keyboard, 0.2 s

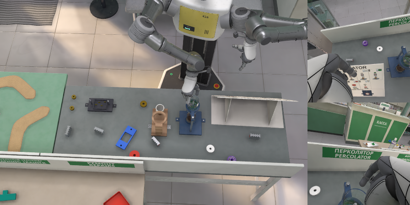R 179 1730 894, 27 95 -17, -54 0 -84, 35, tips 13 15 126, 17 86 127, 7 47 80, -11 43 71. L 388 1520 1023, -32 87 38, -33 -48 82, 73, tips 9 10 133, 17 -112 134, 7 -47 80, -10 -43 71. Base. Camera 2812, -2 89 45, 100 2 0

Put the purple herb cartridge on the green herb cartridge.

R> r7 L> f7 s6 k1 q1 x8 thumb 1 -6 1 index 0 9 1
